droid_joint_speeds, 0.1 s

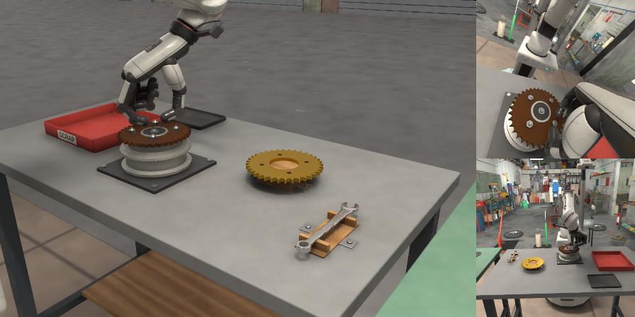R joints -1 40 67 -34 135 156, 591 48 82, -1 0 -100, -90 44 0, 10, tips 24 44 155, 25 89 157, 9 62 105, -14 57 94, -30 56 85. Torso joints 409. Base. Camera 18 -751 409, 66 64 -39, 69 -73 -1

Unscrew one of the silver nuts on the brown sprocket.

[0.00, 0.00, 0.02, 0.02, -0.03, 0.02, 0.92, 0.000, 0.000, 0.000, 0.000, 0.000, 0.000, 0.000, 0.000, 0.000, 0.000, 0.000, 0.000, 0.000, 0.000, 0.000, 0.000, 0.000, 0.000, 0.00]
